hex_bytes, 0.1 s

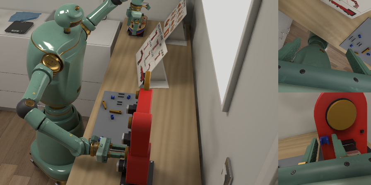R 4 1037 964, 99 -1 -11, -11 0 -99, 34. L 4 786 1729, -14 99 1, 28 5 -96, 110. Base. Camera 1128, 4 59 81, 100 -6 0

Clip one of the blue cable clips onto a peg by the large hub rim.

8008007DA800800800B06800800800800800800000800800800
